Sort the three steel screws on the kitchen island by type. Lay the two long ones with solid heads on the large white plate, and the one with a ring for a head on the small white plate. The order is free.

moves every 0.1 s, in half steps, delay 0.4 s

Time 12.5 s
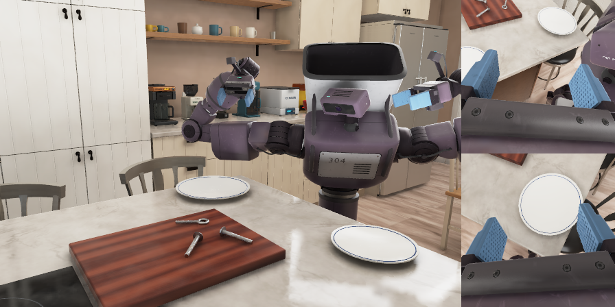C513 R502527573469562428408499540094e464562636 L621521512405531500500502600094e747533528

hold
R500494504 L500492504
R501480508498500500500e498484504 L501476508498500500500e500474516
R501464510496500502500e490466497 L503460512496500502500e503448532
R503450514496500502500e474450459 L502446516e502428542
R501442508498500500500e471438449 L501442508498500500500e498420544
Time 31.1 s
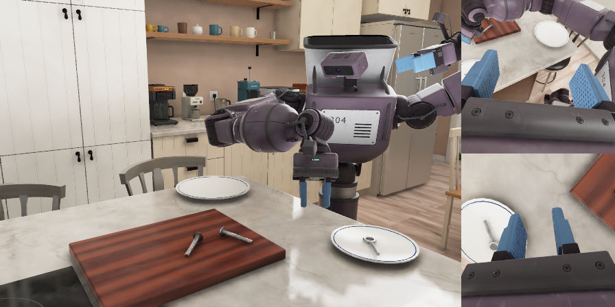C513 R536574438493589455401500515036e491543529 L621496512405530500501502600094e742485553

R393506488500506500500
R393508488500506500500
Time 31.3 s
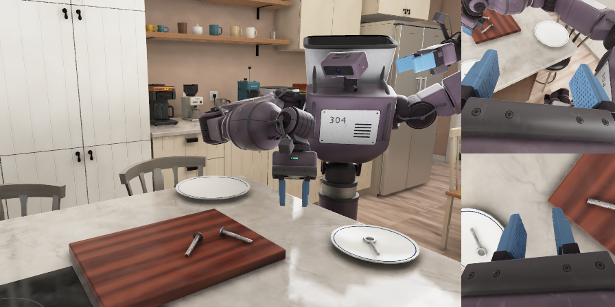C513 R525574437493589456401500517036e487541533 L621496512405530500501502600094e742485553

R395510488
R398514490498504500500
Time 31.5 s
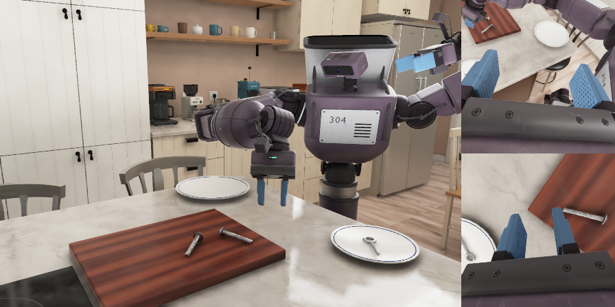C513 R513574436492589456402500519036e484540536 L621496512405530500501502600094e742485553

R410518492498506500500
R429518491
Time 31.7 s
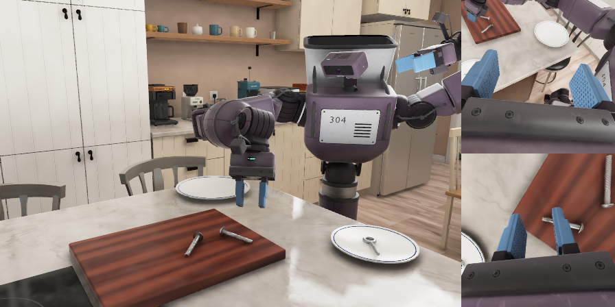C513 R504575435491589456402500521036e482540538 L621496512405530500501502600094e742485553

R452514494
R472508497
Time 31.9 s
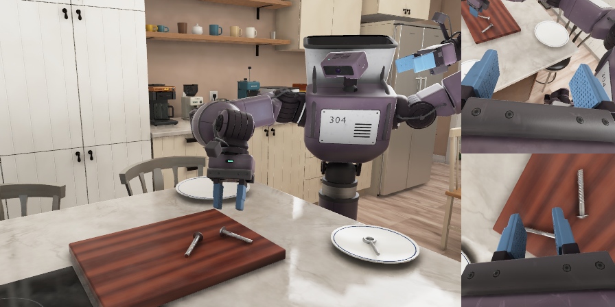C513 R490576434490589456403500522036e481541539 L621496512405530500501502600094e742485553

R488504499
R496502500
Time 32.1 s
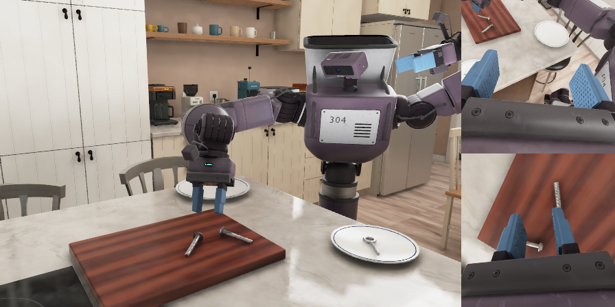C513 R483578433490589456403500524036e481542540 L621496512405530500501502600094e742485553

hold
hold
